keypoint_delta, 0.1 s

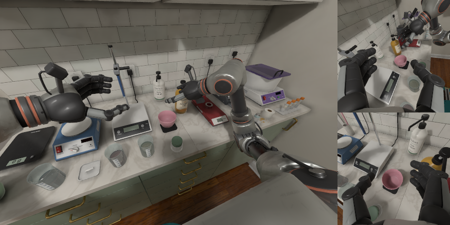R 33 289 449, -62 58 53, 65 0 76, 83, tips 0 -54 145, 23 45 146, 0 46 146, -23 47 147. L -163 186 285, 61 28 74, 65 35 -67, 80, tips 0 49 145, 23 -48 147, 0 -48 147, -23 -48 147. Camera 505, 0 66 75, 100 0 0

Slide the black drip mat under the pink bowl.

R481479542510499511489499488t500508500i500492500m500492500r500492500 L535524520482535501485513504t500500500i500500500m500500500r500500500
